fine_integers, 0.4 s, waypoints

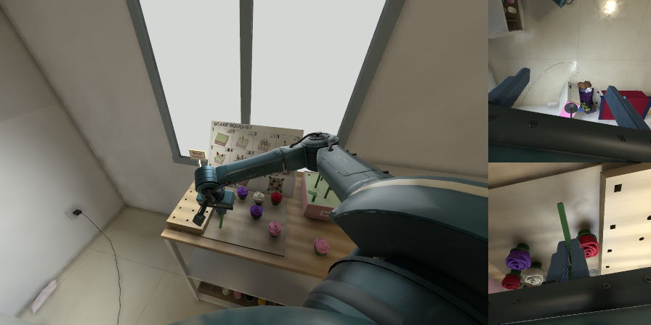R 463 -214 87, 17 -24 -96, 73 68 -4, 7. L 268 337 359, 0 -1 -100, -48 88 0, 110. Base. Head -36 37. Camera 100 -51 596, 65 -46 -60, -58 -81 0
46254,-21366,8653,11363,26480,-2219,685,26833,33701,35925,7686,-30414,99,11000,0,0,0,-6208,6472

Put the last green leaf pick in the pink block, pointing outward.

48414,-19821,10860,9908,22483,-4144,0,26835,33706,35921,7688,-30415,104,11000,10,11,-1,-6204,6473
